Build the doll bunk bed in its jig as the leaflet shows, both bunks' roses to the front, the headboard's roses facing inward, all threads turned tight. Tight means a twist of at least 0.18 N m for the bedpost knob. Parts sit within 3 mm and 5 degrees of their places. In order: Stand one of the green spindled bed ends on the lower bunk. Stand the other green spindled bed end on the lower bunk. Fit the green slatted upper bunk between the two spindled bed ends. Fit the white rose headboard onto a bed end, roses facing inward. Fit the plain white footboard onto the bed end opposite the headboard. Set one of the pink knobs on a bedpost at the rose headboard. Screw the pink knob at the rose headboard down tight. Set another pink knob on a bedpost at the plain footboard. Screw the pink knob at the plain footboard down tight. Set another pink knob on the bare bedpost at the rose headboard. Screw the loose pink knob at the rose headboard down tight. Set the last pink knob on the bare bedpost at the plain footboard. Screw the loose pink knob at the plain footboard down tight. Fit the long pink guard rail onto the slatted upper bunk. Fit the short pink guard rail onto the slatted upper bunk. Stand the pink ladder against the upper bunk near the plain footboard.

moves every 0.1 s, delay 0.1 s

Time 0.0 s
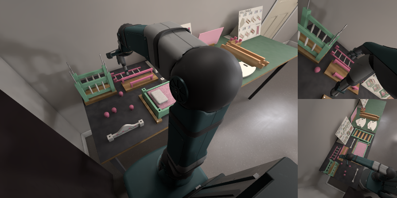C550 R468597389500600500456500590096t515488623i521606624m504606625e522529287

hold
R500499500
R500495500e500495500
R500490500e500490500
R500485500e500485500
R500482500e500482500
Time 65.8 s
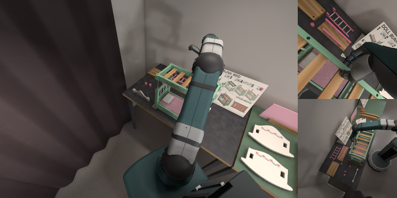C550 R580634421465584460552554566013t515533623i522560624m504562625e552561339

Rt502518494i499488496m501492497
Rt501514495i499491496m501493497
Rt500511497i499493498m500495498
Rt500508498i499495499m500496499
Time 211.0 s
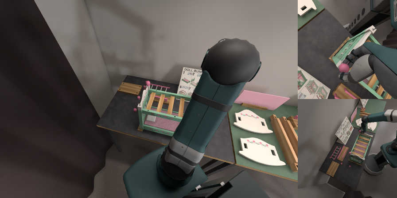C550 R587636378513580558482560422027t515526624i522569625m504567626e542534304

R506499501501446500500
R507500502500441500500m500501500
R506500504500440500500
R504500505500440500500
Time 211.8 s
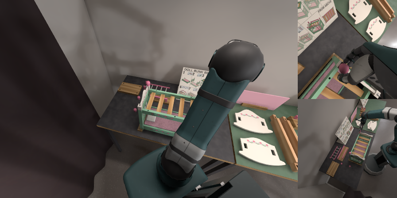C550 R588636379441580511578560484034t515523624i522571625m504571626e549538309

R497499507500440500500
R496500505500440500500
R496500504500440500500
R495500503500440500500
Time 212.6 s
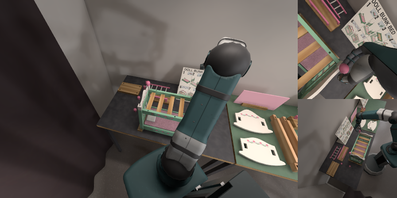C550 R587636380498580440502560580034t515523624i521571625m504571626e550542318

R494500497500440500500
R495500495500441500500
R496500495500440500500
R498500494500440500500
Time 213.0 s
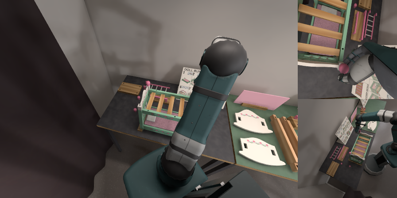C550 R587636380545580460441560554034t515523624i521571625m504571626e546540316

R499500494500440500500
R500500493499440500500
R501500493499440500500
R503499494500440500500
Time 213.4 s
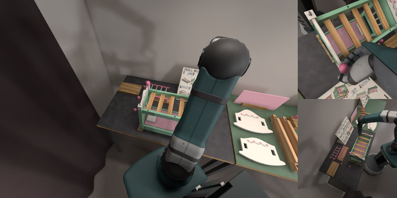C550 R587636379560580502420560498034t515523624i521571625m504571626e543537310

R504499495500444500500
R503500497500464500500
hold
R500500501499498500500
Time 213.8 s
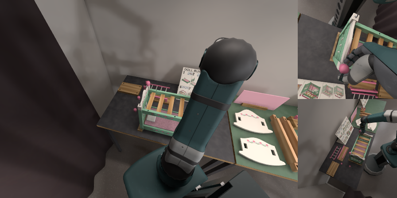C550 R587636379539580546449560439034t515523624i521571625m504571626e541535306

hold
R500500500500500500500
hold
hold
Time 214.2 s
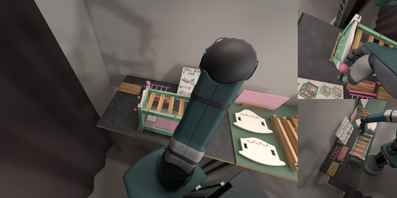C550 R587636379538580547450560438034t515523624i521571625m504571626e542535306

R500501500500501500500t500505500i500496500m500494500
R500503500500502500500
R500503500500503500500t500505500i500495500m500494500
R499502501500506500500t500500499i501500500m500499499
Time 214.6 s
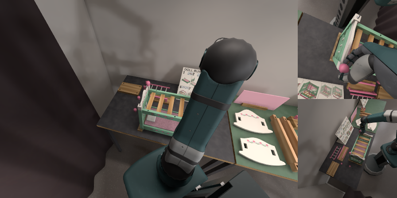C550 R587636379538580546449560438027t515526624i521569625m504567626e542535306

R499501502500514500500t501506499i500498500m500498499
R498501503500525500500t501513497i500494498m500497498
R497501504500540500500t501512497m500497499
R497501505500553500500i500494498m500496499
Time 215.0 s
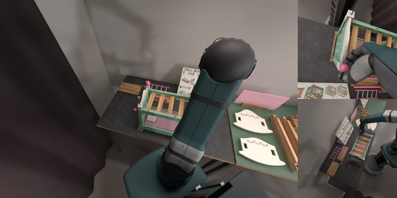C550 R587637379547580538438560450025t515528624i521567625m504566625e542535307

R498500506500559500500
R500500506500561500500t502512497i499494499m500495499
R501500506500560500500t502514497i499493499
R502500506500560500500t502515496i499491498m500494498
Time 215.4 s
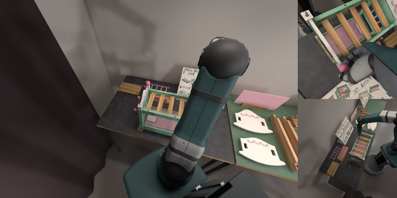C550 R587637379560580492421560511024t515528624i522567625m504566625e544538313

R504501505500561500500
R505501505500561500500t502513497i499493498
R506500503500560499500t502515496i499492498
R507500502501561499500
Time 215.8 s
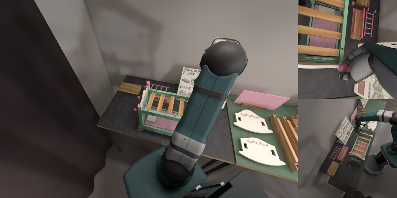C550 R587637380532580449457561567023t515528624i521566625m504566625e548542318

R507500500501561499500t502513497i500493498m501496499
R507500499500561500500t501511497i500494498
R507500498500560500500i500495498
R506501496500560500500t501512497i499493498
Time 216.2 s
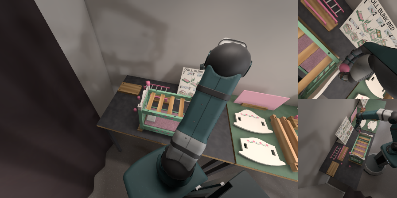C550 R588637380481580442525561576023t515528624i522566625m504566625e551543318

R505500495500560500500t501514496
R504500494500561500500t501516496i499492498m500495499
R503500493500561500500
R501500493500560500500
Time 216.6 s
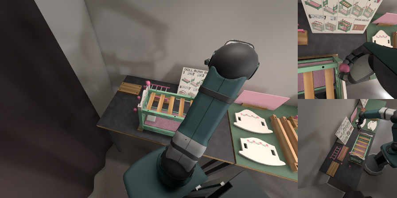C550 R588637380444580477574560529023t515528624i521566625m504565625e551540313

R499500493500561500500t501515496i499491498m500495498
R498500494500561500500
R497501494500560500500
R495500495500560500500
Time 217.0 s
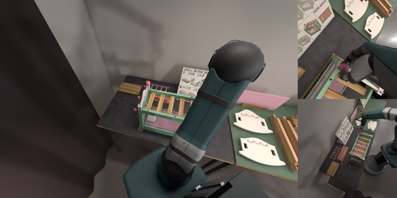C550 R588637379447580529570560462023t515528624i521566625m504565625e548537308

R494500496500561500500
R494500497499561501500
R493500498499561501500
R494501499500556500500
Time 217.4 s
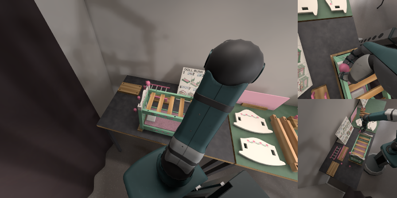C550 R588637379488580559516560422023t515528624i521566625m504565625e544535304

R496500500500536500500t501513497i500493498m501496499
Rt502515496i500492498
Rt502516495
R500500499500500500500t502514496i499493498
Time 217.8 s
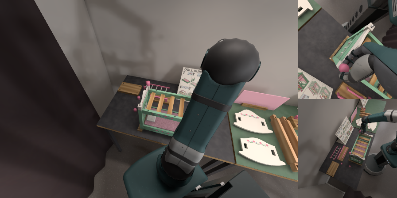C550 R587637378520580557473560425023t514528624i521566625m504565625e542534305

Rt502516495i499492497m500495498
hold
Rt501512497i499494498m500497499
R501499499500497500500t500504499i500498500m500499500
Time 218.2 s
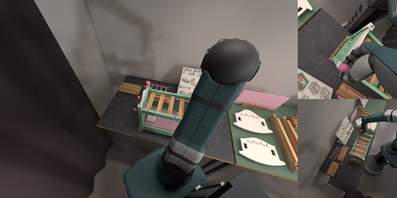C550 R587637378520580557473560425023t515528624i521566625m504565625e542534305

R501498499500493500500t500499500i500501500m500501500
R502497499500482500500t500497500i500503500m500503500
R504497499500470500500t500496500i500504500m501505500
R506497500500456500500
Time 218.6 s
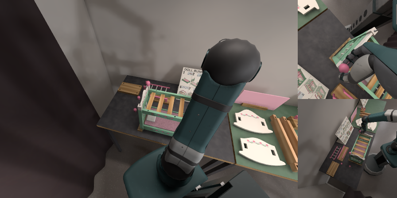C550 R587636378510580559487560421028t515525624i521569625m504568625e542534304

R506499501500446500500i500501500
R506500502500441500500m500501500
R505500504500440500500
R505500505500440500500
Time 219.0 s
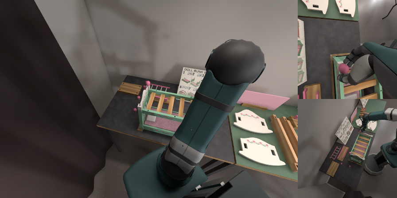C550 R588636379465580549546560434033t515523624i521571625m504571625e545535305

R504500506501440500500
R502500506501439500500
R500500506500440500500
R499500507500440500500
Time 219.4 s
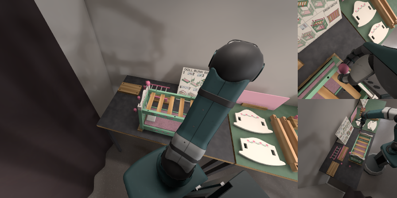C550 R588636379440580505579560492033t515523624i521571625m504571625e549538309

R498500507501440500500
R496500505501440500500
R495500504500440500500
R495500504500440500500
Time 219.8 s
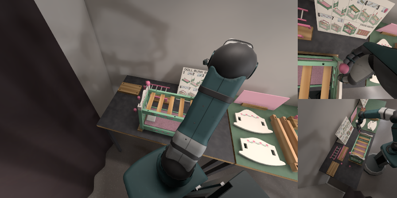C550 R588636380457580458557560556033t515523624i521571625m504571625e551541315

R494500503500440500500
R493499501500440500500
R493499499500440500500
R494500497500440500500
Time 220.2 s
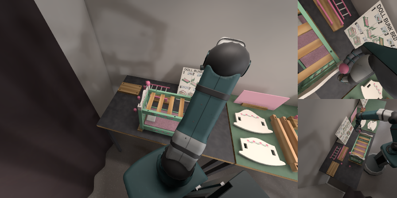C550 R587636380505580440494560580033t515523624i521571625m504571625e550542318

R494500497500440500500
R495500495500440500500
R496500495500440500500
R498500494499440500500
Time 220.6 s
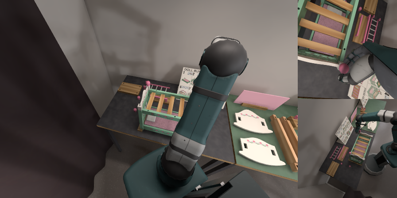C550 R587636380549580465435560547033t515523624i521571625m504571625e546540316

R499500494499441500500
R500500493500440500500
R501500493500440500500
R503499494500440500500
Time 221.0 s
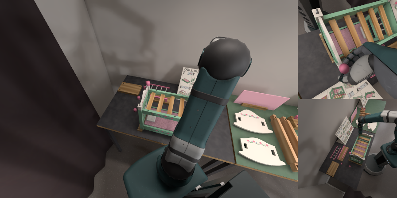C550 R587636379559580515423560481033t515523624i521571625m504571625e543537310

R504499495499444500500
R503500497499464500500
R501500499500486500500
hold
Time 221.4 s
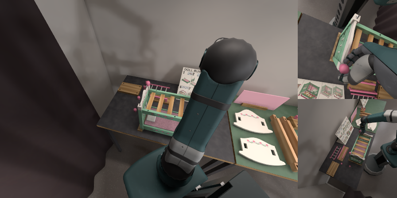C550 R587636378538580546449560438033t515523624i521571625m504571625e542535306

hold
R500501500t501505500i500495500m500495500
R500503500500502500500
R500503500500503500500t500505500i500495500m500495500
R500502501500506500500t500499500i500499500m500499500
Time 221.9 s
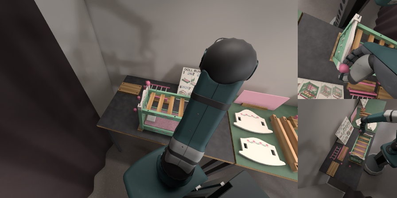C550 R587636378538580546449560438027t515526624i521568625m504568626e542535306

R499502502500514500500t501508498i500495499m500497499
R498501503500525500500t502517495i499490497m500495498
R498500504500540500500t502523493i499487496m500492497
R498500506500552500500
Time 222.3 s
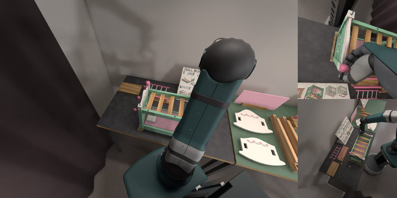C550 R587637379547580538438560450025t515527624i521565625m504567626e542535307

R498500507500558500500t502522493i500487496m500491497
R500501507500560500500
R502501507500560500500i499487496
R503501507500560499500
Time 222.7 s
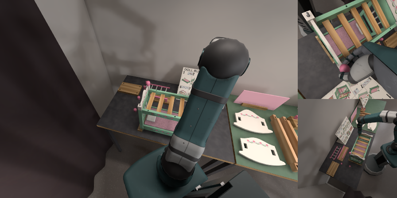C550 R587637379560580492421560509023t515528624i522565625m504567625e544538313

R505501506501560499500
R506500505501560499500
R507500504500560500500
R507500502500560500500
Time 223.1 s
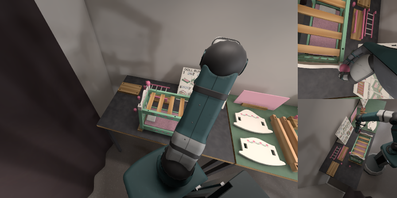C550 R587637380533580450456560567023t515528624i521565625m503567625e548541318

R507501501500560500500
R507500499500560500500
R507500497500560500500
R507501495500560500500
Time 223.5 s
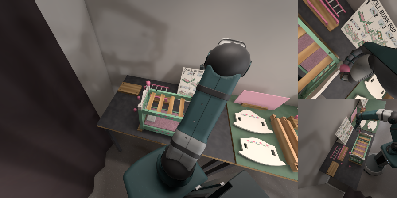C550 R588637380483580442522561577024t515528624i521565625m504567625e551543318

R506500494500560500500
R504500493500557500500
R503500494500537500500
hold
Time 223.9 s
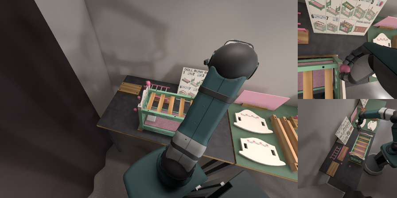C550 R588637380446580474572560535024t513528624i521565625m504567625e552541314

hold
hold
R501501497499511501500
R501501495499523501500t506522493i499488496m501490497
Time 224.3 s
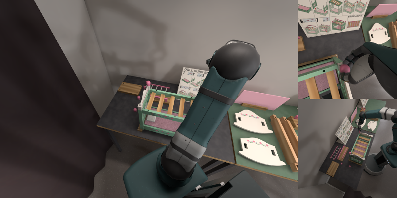C550 R589637380443580482576560525024t512528624i521565625m504567625e551540313

R501500494500530500500
R500500494500530500500
R500500496499521500500
Rt507523493m500493498
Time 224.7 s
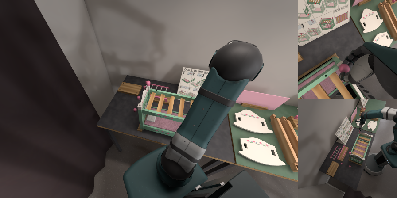C550 R589637379440580501580560500023t512528624i521565625m504565625e550538310

hold
R500500500500500500500
Rt508523493
R500500499500502500500
R500500498500511500500
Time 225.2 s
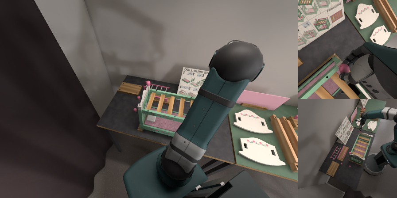C550 R589637379440580508579560490023t512528624i521565625m504565625e550538310

R499500497499522500500t509523493
R498500496499529501500
R498500496499530500500
R499500498500520500500
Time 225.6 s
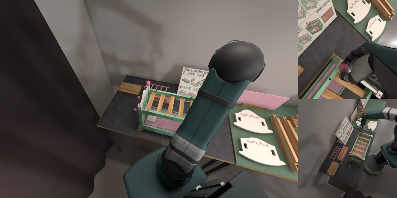C550 R588637379444580523574560470023t512528624i522565625m504566625e548537308

Rt511522493i498486496
hold
hold
Rt506511497i499493498m500497499
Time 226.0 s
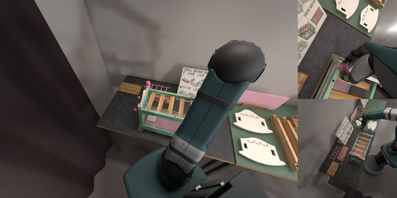C550 R588637379449580532568560458022t511529624i522566625m504564625e547536307

Rt499500500i500500499m500499500
Rt500498500i500502500m500502500
R500500500t500496500i500505500m500505500
Rt502493500i500508500m500509500
Rt504493500i499505500
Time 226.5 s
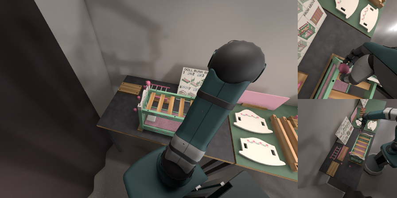C550 R588637378449580532568560458029t511525624i522569625m504568625e547536307

Rt503496500m500504500
Rt502499500
hold
Rt501501500m500502500
Rm500502501
Rm500502501
Rm500502501
R499493500500499500500m500503501
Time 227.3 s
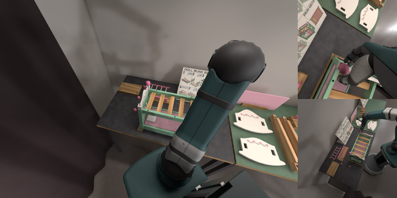C550 R588637378449580532568560457038t515521624i521573625m504572625e548536307

R498480500500498500500
R495473499500494500500m500501500
R489475499499488501500m500499499
R482483499498481502500
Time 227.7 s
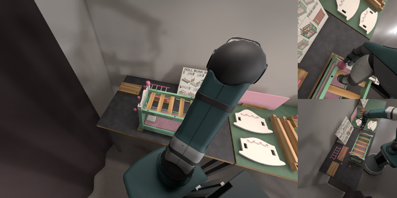C550 R587629378447580529570560462039t515521624i521574625m504575626e546535305

R476489499497474502500m500499500
R472494498497470503500
R470496497497467503500
R470498497497466503500
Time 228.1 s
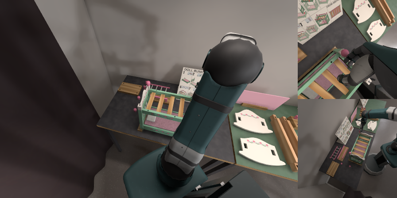C550 R576625377438578504578562488038t515521624i521573625m504574625e542534304

R472500496497467504500
R473501496497467504500
R473502495498467504500
R474502495498467505500
